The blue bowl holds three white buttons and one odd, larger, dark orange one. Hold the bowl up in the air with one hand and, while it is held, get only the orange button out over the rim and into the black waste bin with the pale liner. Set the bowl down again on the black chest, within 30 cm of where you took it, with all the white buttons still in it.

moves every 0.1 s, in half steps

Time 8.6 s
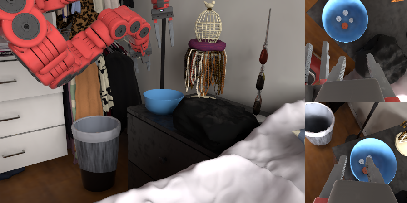C518 R492560548507575565598482510036e449529479 L515536546516599494599484505039e464473521

R498556500e504558500 L498556498e500556504
R498556500e504558500 L498556498e500556504
R500556500e506560498 L498556498e500556504
R500554498e506560500 L498554498e500556504
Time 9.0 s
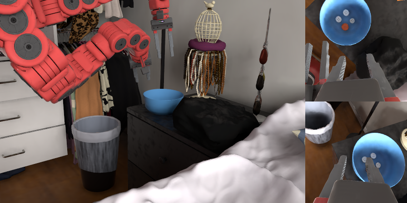C518 R492570548507575565598482510036e449539479 L515546546516599494599484505039e464483521

R498554498e504560500 L498554498e500556504
R498550498e504556500 L498550498e500550506
R498540500e506548502 L498542498e500542506
R500526500e506534500 L498528498
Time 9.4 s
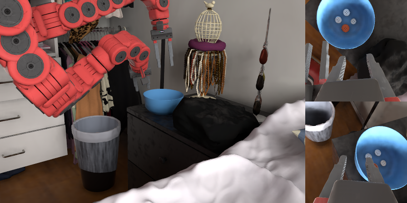C518 R492578548507575565598482510036e450548479 L515554546516599494599484505039e464492521

Re506518500 Le500512504
R498504498e504508498 Le502502504
hold
hold
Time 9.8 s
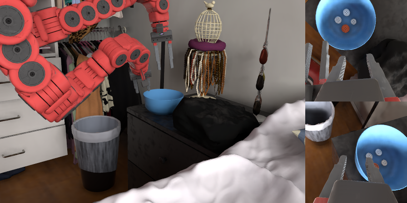C518 R492580548507575565598482510036e450550479 L515556546516599494599484505039e464493521

hold
hold
R500500502
R501516514
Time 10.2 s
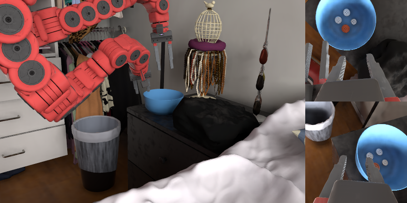C518 R492581548507575565598482510036e450550479 L515557546516599494599484505039e464494521

R505534530
R508552546
R508560552
R506556550
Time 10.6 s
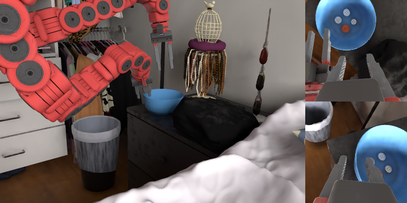C518 R493588555507576565598482510036e454553479 L515557546516599494599484505039e464494521

R504548540
R501530526
R500516512
hold
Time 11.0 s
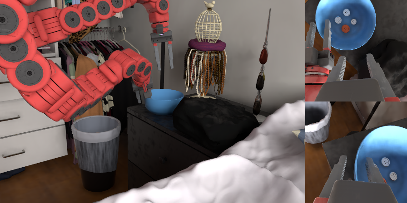C518 R494595560507575565598482510036e457556480 L515557546516599494599484505039e464494521

R500500500500500500464
hold
R498498498
hold
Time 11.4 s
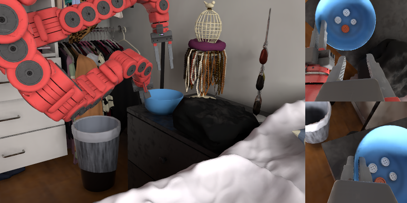C518 R494595560507576565598482510007e458556480 L515557546516599494599484505039e464494521

hold
R498498500
R498496500
R498480500
R496460498
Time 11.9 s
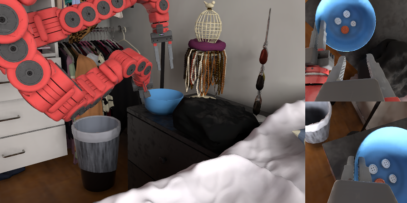C518 R494594560507576565598482510007e457555480 L515557546516599494599484505039e464494521

R492432494
R484410489 L494496498
R475400481 L478494497
R465404477 L458496498e485516479
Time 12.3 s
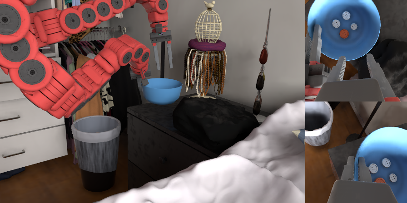C518 R492582559507575565598482510007e455549481 L514556546516599494599484505039e464495520

R463418473 L444516498498500504500e481512479
R465438477 L446540498496500508500
R475464483500498500500 L462566497491500516500
L480576499489500520500
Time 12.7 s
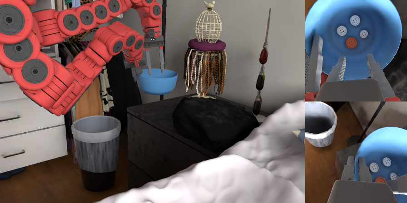C518 R486570555507575566598482510007e448543483 L506563546511599491599489505039e461498518

R494494496 L492572500489500522500
L494560500491500518500
L494536498
L496516498498500504500
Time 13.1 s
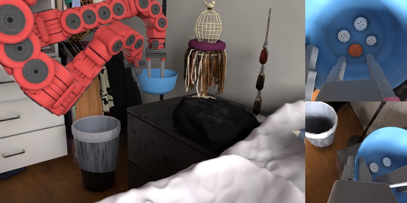C518 R486570554507575565598482510007e448543483 L505573546502599487600499505039e464500525

hold
R498498498 L498500498
hold
R500498498 L496498498
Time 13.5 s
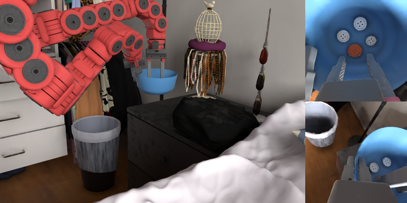C518 R486570554507575565598482511007e448543483 L505574546501599486600499505039e464501526

hold
hold
hold
L498510496
L498522494
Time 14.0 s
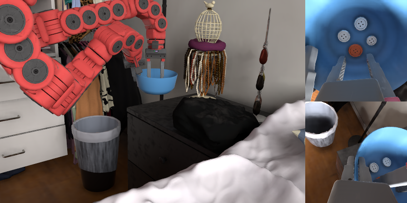C518 R486570554507575565598482511007e448543483 L505574546501599486600499505039e464501526

L498530494
L496528496
L496522498
L498514498500500500500
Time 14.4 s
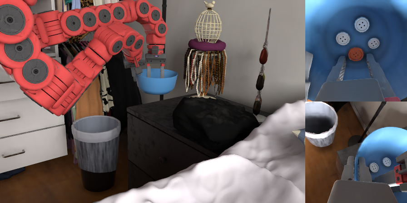C518 R486570554507575565598482511007e448543483 L505579545501599486600500505039e464503525

hold
hold
R498496500
L498498500500500500478
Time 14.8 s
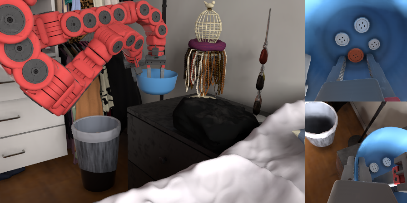C518 R486570554507575565598482510007e448543483 L505580545501599486600500505039e465504526

hold
hold
hold
L498494498500500498500
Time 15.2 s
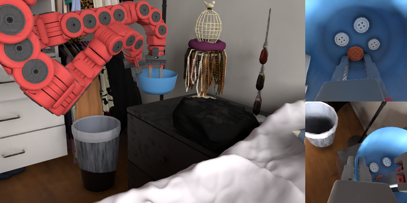C518 R486570555506575566598482511007e448543483 L505580545501599486600500505028e465505526

L496474498502500496500
L496446496504500492500e493476476
L498410496509500486500e488474459
L498388498511500480500
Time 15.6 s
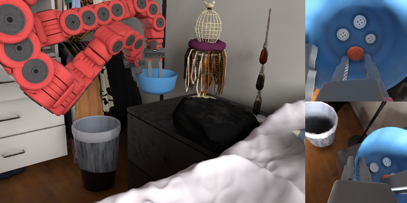C518 R486570555507575565598482511007e448543483 L505570545507599488600494505028e463501522

L498392498513500478500
L496410498511500482500
L498444498
L498472498502500496500
